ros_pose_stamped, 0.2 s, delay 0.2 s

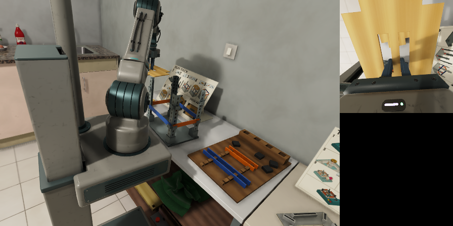R 412 521 283, 1 0 -100, 98 18 1, 21. Base. Camera -148 -513 604, 52 71 -47, 83 -54 11
pose: {position: {x: 0.4119, y: 0.5206, z: 0.2829}, orientation: {x: 0.642, y: 0.767, z: 0.002, w: 0.002}}
gripper: {position: 0.0213}
base: {forward: 0.0000, left: 0.0000, turn_left: 0.000}

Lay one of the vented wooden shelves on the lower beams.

pose: {position: {x: 0.4345, y: 0.4332, z: 0.3365}, orientation: {x: 0.662, y: 0.749, z: 0.002, w: 0.002}}
gripper: {position: 0.0000}
base: {forward: -0.0001, left: 0.0000, turn_left: 0.000}
